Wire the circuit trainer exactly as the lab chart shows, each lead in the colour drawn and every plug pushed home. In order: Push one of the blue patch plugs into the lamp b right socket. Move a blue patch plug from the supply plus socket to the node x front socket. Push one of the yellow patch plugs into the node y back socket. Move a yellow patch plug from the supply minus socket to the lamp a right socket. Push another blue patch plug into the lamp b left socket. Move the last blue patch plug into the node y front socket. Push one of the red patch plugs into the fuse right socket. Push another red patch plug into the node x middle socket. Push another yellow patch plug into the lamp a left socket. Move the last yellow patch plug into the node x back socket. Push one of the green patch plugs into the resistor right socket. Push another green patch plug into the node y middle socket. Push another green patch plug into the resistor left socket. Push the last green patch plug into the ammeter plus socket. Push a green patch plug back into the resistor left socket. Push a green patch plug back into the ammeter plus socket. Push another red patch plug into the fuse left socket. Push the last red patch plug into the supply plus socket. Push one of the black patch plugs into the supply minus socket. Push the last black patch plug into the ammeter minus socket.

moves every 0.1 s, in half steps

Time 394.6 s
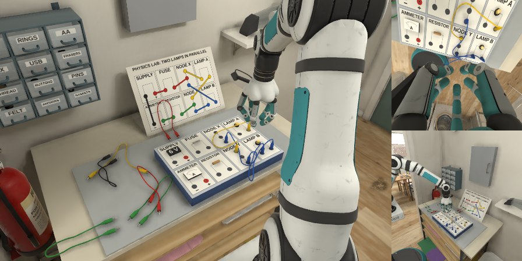C539 R551643440500600500600500491032t500476647i523492647m514519647r486519646l477492647e546530351

R482498488t500500493i563480500m501502486r498502486l437480500
R466498480t500498487i584473487l415473487
R458498476
R460498476i540487481l460487480
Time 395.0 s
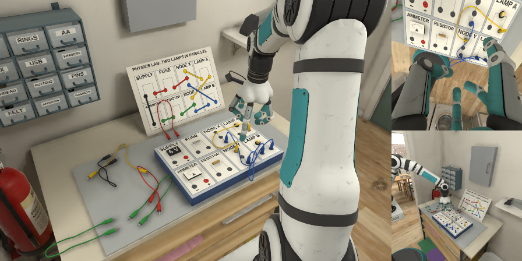C539 R546643437500600500600500491032t500475638i584473648m514519635r486520634l415473648e544529348

R460498476i513496491l486495489
R463500477t500501498i509497493
R475498486t500500499i506498494
Rl495498496
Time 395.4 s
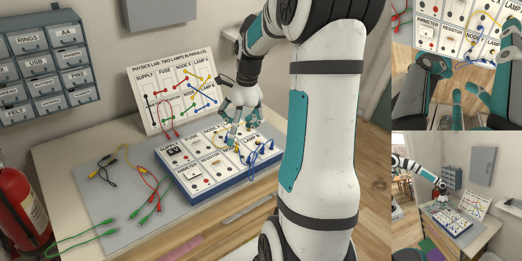C539 R538643433500600500600500491036t500475633i611464631m515521633r484521632l395466636e541528345

Rt500499500
hold
Ri506498494
Ri501500500l509503507
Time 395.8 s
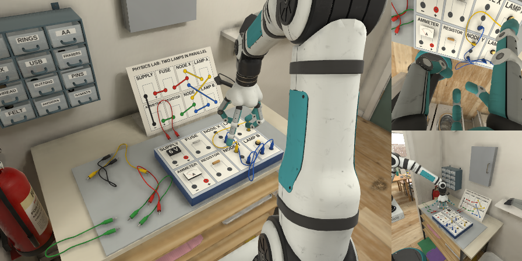C539 R538643433500600500600500491037t500474633i609465633m515521633r484521632l391464633e542528345

Ri491503507
Ri486504511l516506511
Ri483505511l517506510
Ri483505510l517506509
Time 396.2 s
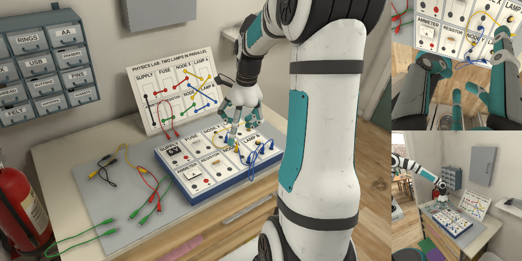C539 R538643433500600500600500491037t500474633i599468641m515521633r484521632l409471646e542528345

Ri482506509l518506508
Ri482506508
Ri482506507l507502502
Ri481506505l505501501
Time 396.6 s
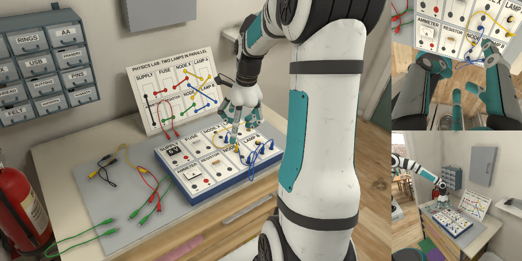C539 R538643433500600500600500491037t500474633i578475651m515521633r484521632l427476653e542528345

Ri481506504l502500500
Ri484505503l497499499
Ri486505501
R497498497
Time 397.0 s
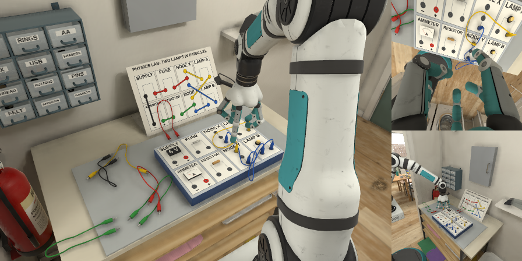C539 R538643433500600500600500491036t500474633i560480655m515521633r484521632l433478655e542528345

R475498486498494501500i494502499
R450498470496486501500i494502499
R426498458496476501500i494502499
R410498452495466504500i494502499
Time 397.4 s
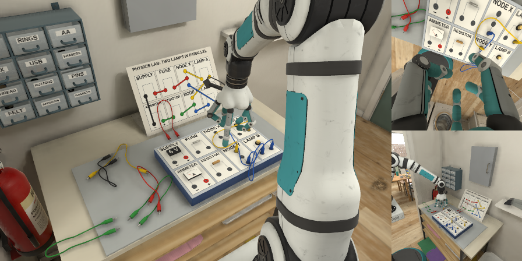C539 R528643428500600498600500501037t500474633i549484654m515521633r484521632l432478655e539527343

R401498449493458504500i494502498
R397500443491454505500i495502498
R395498444489450507500i495502498
R393498444488446510500i495502498
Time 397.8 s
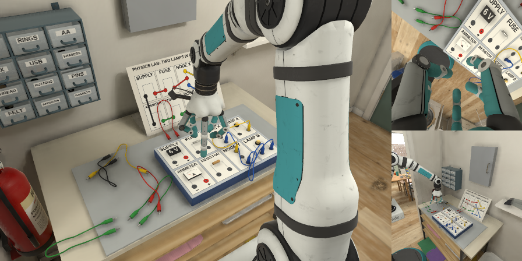C539 R505643416499600492594504534037t500474633i542486652m515521633r484521632l431478655e533526339

R393500444489442511500i495501497
R396506446489442511500i495501497
R403524448489442513500i495501497
R412548454490444515500i495502497
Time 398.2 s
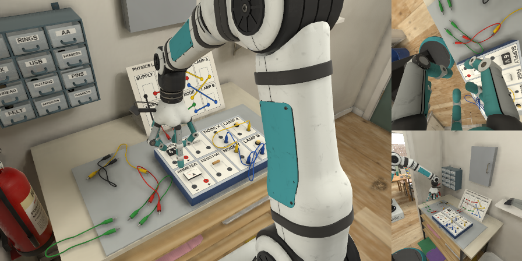C539 R483645405497598483571514569037t500474633i536488648m515521633r484521632l431478655e525527340

R435578466492446515500i497501498
R461600480492450515500
R483612490492456515500
R497614497494462514500
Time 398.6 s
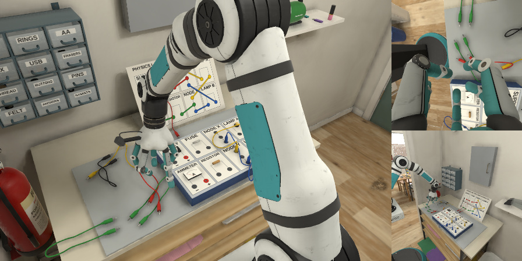C539 R472665399495597475539525589037t500474633i533489646m515521633r484521632l431478655e516536351

R504604499495470512500
R504590501498478509500
R502572501500488506500
R504556499
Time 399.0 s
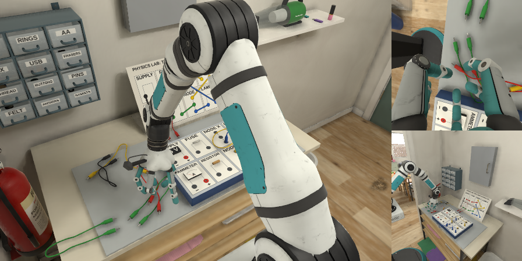C539 R472685399494596471521530593037t500474633i533489646m515521633r484521632l431478655e510546362

R504530499
hold
R502498499
hold
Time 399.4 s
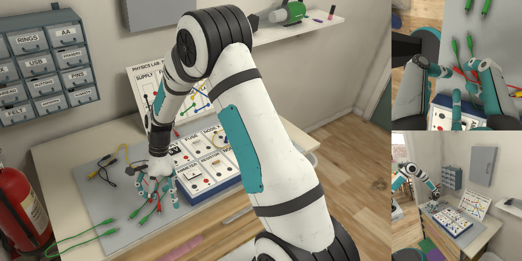C539 R472689399494596471521529593037t500474633i533489646m515521633r484521632l431478655e509549364

Rl497499499
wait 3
Rl496499499
hold
Rl497499499
Rl499500500
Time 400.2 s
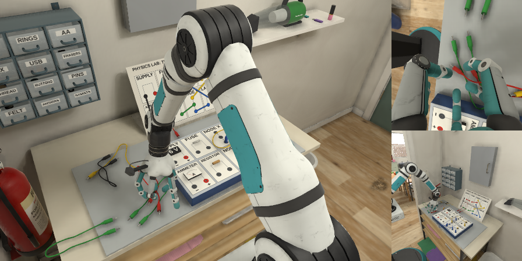C539 R472689399494596471521529593037t500474633i533489646m515521633r484521632l429477654e509549364

Rl502501500
Rl504501501
Rl504501501
Rl506502501
Rl504501500
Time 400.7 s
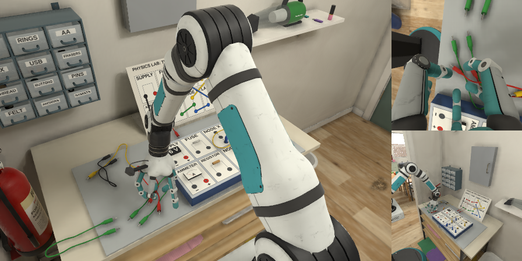C539 R472689399494596471521529593037t500474633i533489646m515521633r484521632l435479655e509549364

hold
Rl504501500
Rl506502500
Rl507502500
Rl506502500
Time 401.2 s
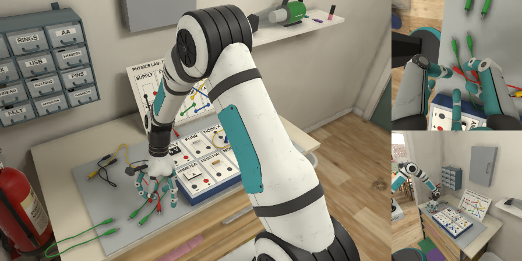C539 R472689399494596471521529593037t500474633i533489646m515521633r484521632l443481655e509549364

Rl506502499
Rl506502499
Rl506502499
Rl506502499
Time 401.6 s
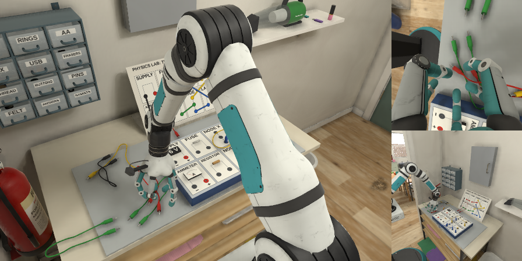C539 R472689399494596471521529593037t500474633i533489646m515521633r484521632l450484654e509549364

Rl506502498
Rl506502498
Rl506502498
Rl506502498
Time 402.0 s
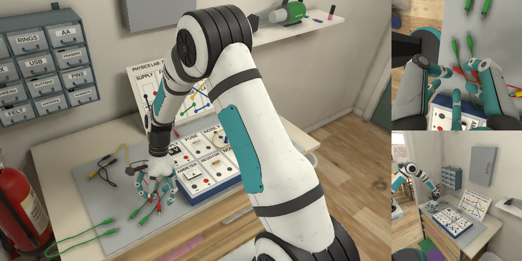C539 R472689399494596471521529593037t500474633i533489646m515521633r484521632l457486652e509549364

Rl506502498
Rl505502497
Rl505502497
Rl505502497
hold
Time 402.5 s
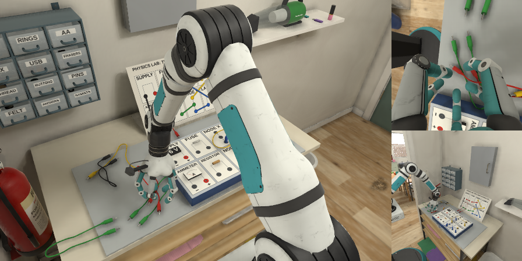C539 R472689399494596471521529593037t500474633i533489646m515521633r484521632l465489648e509549364

hold
Rl501500499
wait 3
R502522499
R502540499
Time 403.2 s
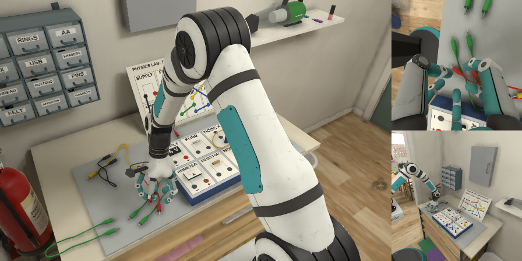C539 R472692399494596471521529593037t500474633i533489646m515521633r484521632l467489646e508550364

R502532499
hold
hold
R503498497
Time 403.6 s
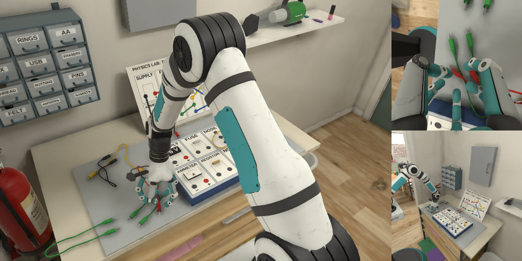C539 R472695399494596471521529593037t500474633i533489646m515521633r484521632l467489646e507552366

hold
R502504499
R500508500500502500500
hold
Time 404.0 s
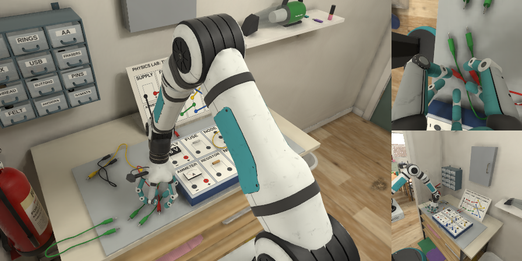C539 R472696399494596471522529593037t500474633i533489646m515521633r484521632l467489646e507553367

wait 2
Ri498501500l502501500
hold
Ri496501499l504501499
Ri496501499l504501499
Ri496501499l504501499
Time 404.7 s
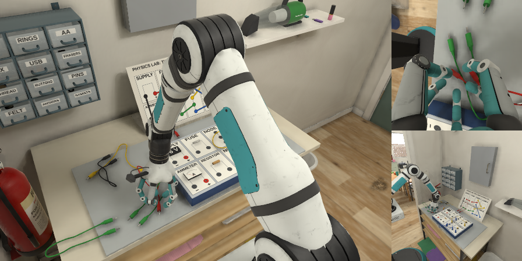C539 R472696399494596471522529593037t500474633i529491646m515521633r484521632l471490646e507553367

Ri496501499l504501499
Ri496501499l504501499
Ri496501499l504501499
Ri496501498l504501498
Ri496501498l504501498
Ri496501498l504501498
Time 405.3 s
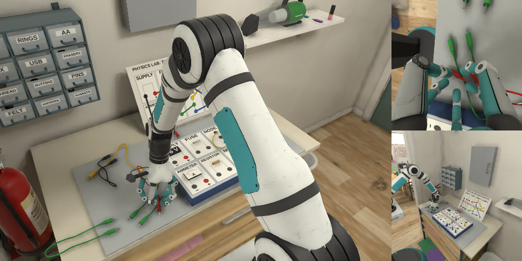C539 R472696399494596471522529593037t500474633i523492643m515521633r484521632l477492643e507553367

Ri496502498l504502498
R504500499
R504508499i497501499l503501499
R502518499i498501499l502501499
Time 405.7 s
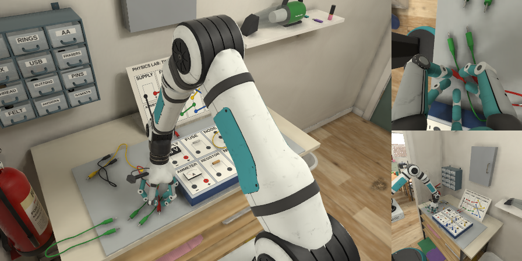C539 R472697399494596471522529593037t500474633i520494642m515521633r484521632l480494642e507554367

R502520499i498501499l502501499
R502518499i498501499l502501499
R502512499
R502508499i498500500l502500500
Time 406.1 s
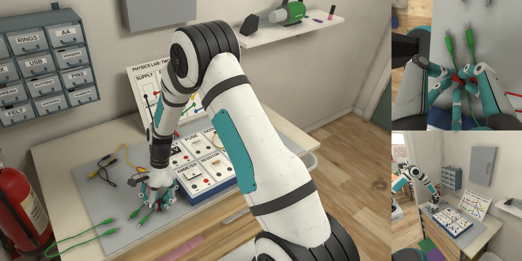C539 R472701399494596471522529593036t500474633i518495641m515521633r484521632l482495641e506556369

R502504499i498500500l502500500
R501504498l502500499
Ri498501499l502501499
R501502498500500500500i498502499l502501499
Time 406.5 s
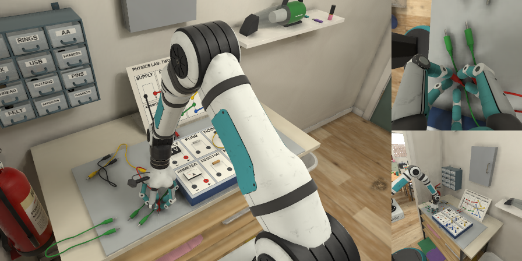C539 R472702399493596472522529593036t500474633i515495641m514521632r484521632l485495640e506557369

hold
R501504498i499501499l502501499
hold
Ri501499500l502501499
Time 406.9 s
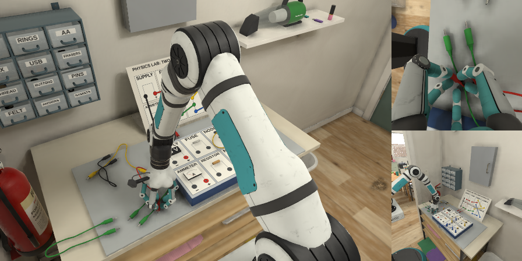C539 R472702399493596472522528593036t500474633i514496639m514520632r484521632l486496640e506557369

Ri502499501
R501504498
Rt500501500l502500500
Rt500499500i501500500
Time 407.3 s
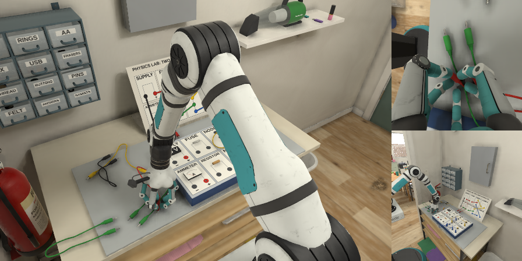C539 R472702399493596472522528593035t500474633i515495640m514520632r484521632l487496640e506557369

Rt500499500i500501500
Rl502501499
hold
Rt500501500l502501499
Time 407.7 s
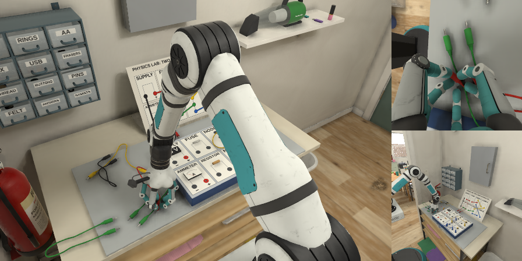C539 R472702399493596472522528593036t500473633i514495640m513520632r484521632l488496639e506557369

hold
hold
R501504496
R501506498
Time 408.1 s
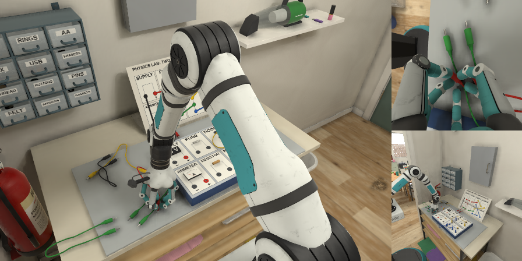C539 R472702399493596473522528593035t500474633i514495640m513520632r484521632l488496639e506557369

R501508498
hold
hold
hold
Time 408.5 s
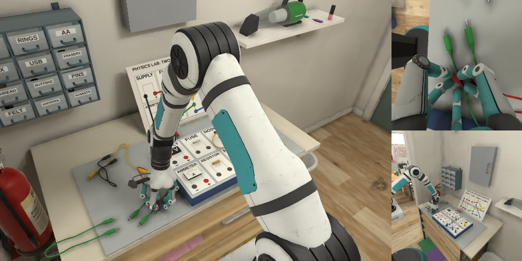C539 R473703399493596472522529593035t500474633i514495640m512520631r484521632l488496639e506557369

R499504498
Ri492503500l508503500
Ri490503497l511504494
hold
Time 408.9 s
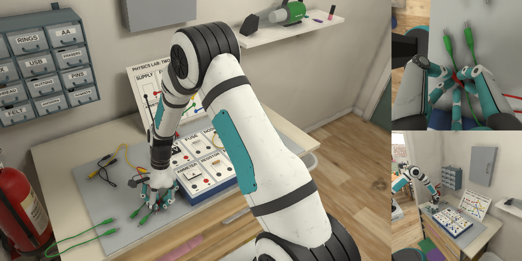C539 R472702399493596472522529593036t500474633i513496641m514521632r484521632l490497641e506557369

hold
Ri493503496l509501494
hold
Ri494503497
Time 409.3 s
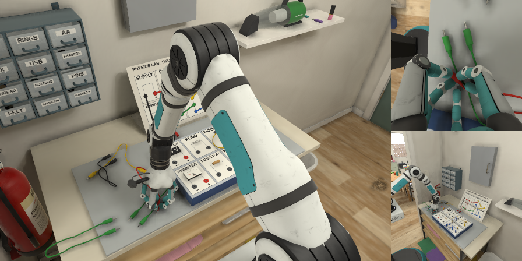C539 R472703399493596472522529593036t500474633i512496640m514521632r484521632l490498640e505557369

hold
hold
hold
hold
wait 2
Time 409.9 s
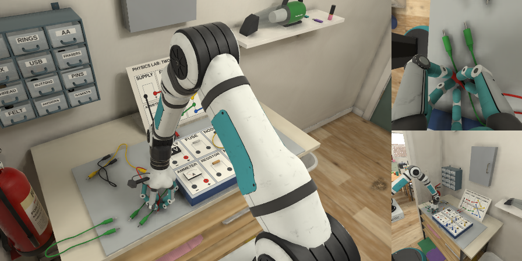C539 R472703399493596472522529593036t500474633i512496640m514521632r484521632l490498640e505557370

hold
R503496497
R503486497
R502472499
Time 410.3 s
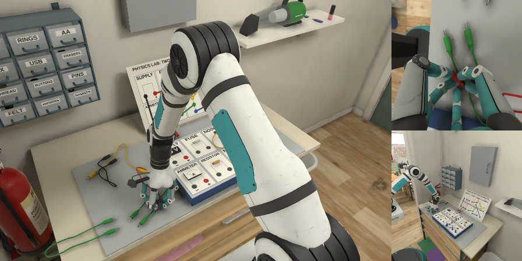C539 R472702399493596472522529593036t500474633i513498641m514521633r484521632l491498639e506556369

R502458499i492501496l507501495
R501452498i492500496
R501454498
R502472499
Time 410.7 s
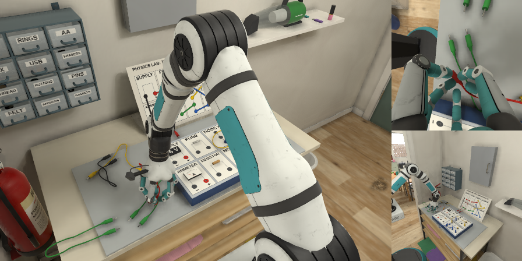C539 R472693399493596472522529593036t500474633i513498641m515521633r484521632l490498639e508550365

Rl507501496
hold
hold
Rm496493502r505494502
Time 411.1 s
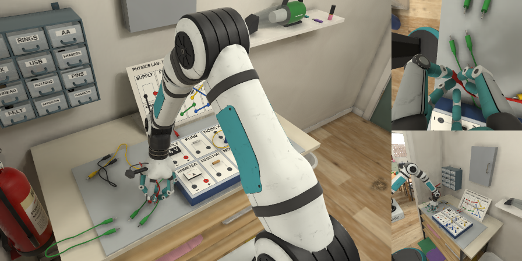C539 R472692399493596472522529593036t500474633i513498641m515521633r484521632l490498639e508550365

Rm501501504r500500504
Rm502502504r499502504
Rm505506505r496505505
Rm504505505r496505505
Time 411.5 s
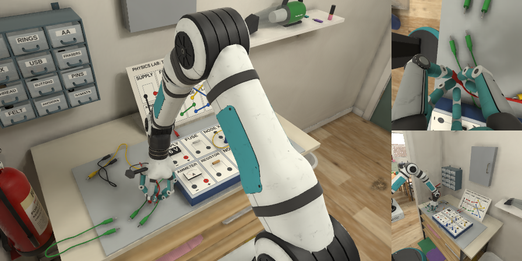C539 R472692399493596472522529593037t500474633i513498641m516522637r484522637l490498639e508550365

Rm503504504
Rm503504504r497504504
hold
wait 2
Rm503504504r497504504
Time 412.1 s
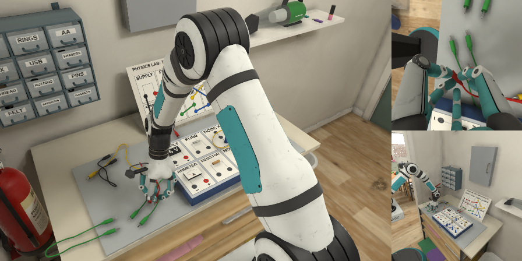C539 R472692399493596472522529593047t500474633i513498641m520527643r480527643l490498639e508550365

hold
hold
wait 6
Rm495494502r505494502
hold
